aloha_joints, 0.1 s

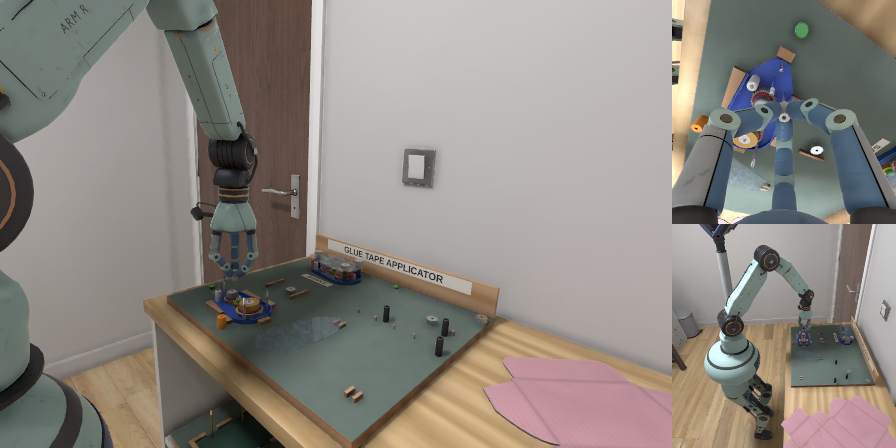R joints -29 31 110 -4 35 35, 400 228 79, -1 0 -100, 100 -4 -1, 6, tips 0 -11 146, 10 6 146, -9 6 146. Torso joints 303. Base. Camera 15 -418 357, 72 66 -23, 68 -73 4
[-0.502, 0.533, 1.917, -0.076, 0.615, 0.606, 0.04, 0.000, -0.011, 0.146, 0.010, 0.006, 0.146, -0.009, 0.006, 0.146, 0.303, 0.000, 0.000, 0.000]

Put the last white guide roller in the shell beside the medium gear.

[-0.500, 0.532, 1.922, -0.074, 0.607, 0.601, 0.00, 0.000, -0.001, 0.141, -0.002, -0.002, 0.138, 0.004, -0.002, 0.138, 0.303, 0.000, 0.000, 0.000]
